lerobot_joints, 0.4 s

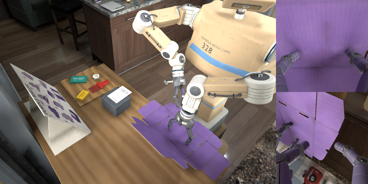R joints 97 17 -124 129 -22 -42 -18, 322 -5 50, 36 57 -74, -86 -11 -50, 50, tips 0 -34 146, 0 33 147. L joints 94 4 -109 73 -70 1 71, 461 110 18, 14 0 -99, -2 100 0, 90, tips 0 55 146, 0 -52 146. Torso joints 551. Base. Camera 944 376 830, -46 -54 -71, -77 64 1
{"right_j1.pos": 97.2, "right_j2.pos": 16.8, "right_j3.pos": -124.5, "right_j4.pos": 129.0, "right_j5.pos": -22.3, "right_j6.pos": -42.5, "right_j7.pos": -18.4, "right_grip.pos": 40, "right_thumb_x.pos": 0.0, "right_thumb_y.pos": -33.8, "right_thumb_z.pos": 146.3, "right_index_x.pos": 0.0, "right_index_y.pos": 33.1, "right_index_z.pos": 146.7, "left_j1.pos": 94.2, "left_j2.pos": 4.3, "left_j3.pos": -108.7, "left_j4.pos": 73.0, "left_j5.pos": -70.3, "left_j6.pos": 1.3, "left_j7.pos": 70.7, "left_grip.pos": 72, "left_thumb_x.pos": 0.0, "left_thumb_y.pos": 54.8, "left_thumb_z.pos": 145.6, "left_index_x.pos": 0.0, "left_index_y.pos": -52.2, "left_index_z.pos": 145.7, "t1.pos": 550.9, "forward.pos": 0.0, "left.pos": 0.0, "turn_left.pos": 0.0}

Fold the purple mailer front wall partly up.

{"right_j1.pos": 89.9, "right_j2.pos": 14.7, "right_j3.pos": -125.7, "right_j4.pos": 122.9, "right_j5.pos": -17.4, "right_j6.pos": -44.0, "right_j7.pos": -25.6, "right_grip.pos": 40, "right_thumb_x.pos": 0.0, "right_thumb_y.pos": -33.8, "right_thumb_z.pos": 146.4, "right_index_x.pos": 0.0, "right_index_y.pos": 33.3, "right_index_z.pos": 147.0, "left_j1.pos": 93.0, "left_j2.pos": 4.3, "left_j3.pos": -109.4, "left_j4.pos": 72.5, "left_j5.pos": -69.3, "left_j6.pos": 0.7, "left_j7.pos": 70.2, "left_grip.pos": 71, "left_thumb_x.pos": 0.0, "left_thumb_y.pos": 51.9, "left_thumb_z.pos": 146.6, "left_index_x.pos": 0.0, "left_index_y.pos": -53.3, "left_index_z.pos": 147.0, "t1.pos": 550.2, "forward.pos": 0.1, "left.pos": 0.0, "turn_left.pos": 0.0}
